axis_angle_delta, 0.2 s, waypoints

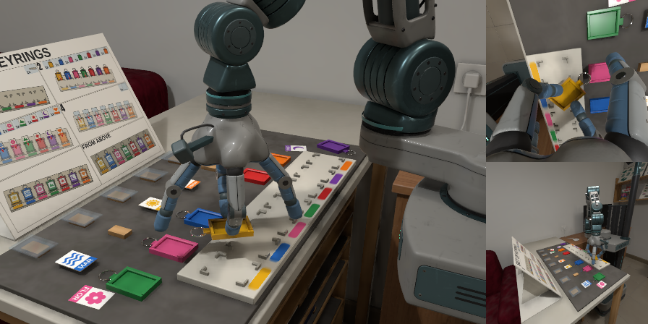R 403 190 921, 0 -1 -100, 61 -80 1, 26, tips 0 -23 156, 98 0 155, 0 22 156, -98 0 155. Camera 106 743 1276, 41 -82 -39, -89 -45 0

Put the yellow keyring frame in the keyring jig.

position: -1.3 2.2 -0.5; rotation: 0.03 0.01 -1.00 17.1; gripper: 1.1; thumb: 0.0 0.9 -0.4; index: 0.0 0.0 0.0; middle: 0.0 -1.6 -0.8; ring: 0.0 0.0 0.0
